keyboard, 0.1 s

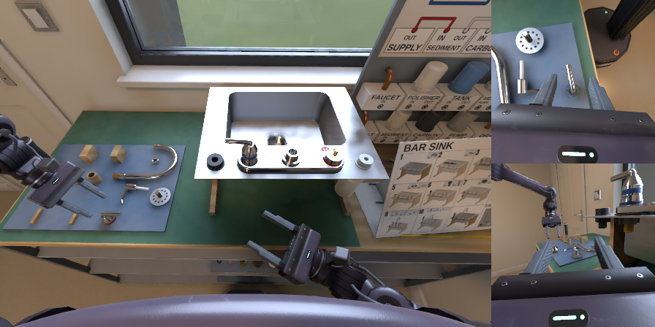R 34 463 162, -86 -19 46, 47 0 88, 66. L -416 533 259, 54 82 -16, -28 0 -96, 49. Base. Head 0 53. Camera 647, 0 80 60, 100 0 0

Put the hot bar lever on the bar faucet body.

L> a4 f7
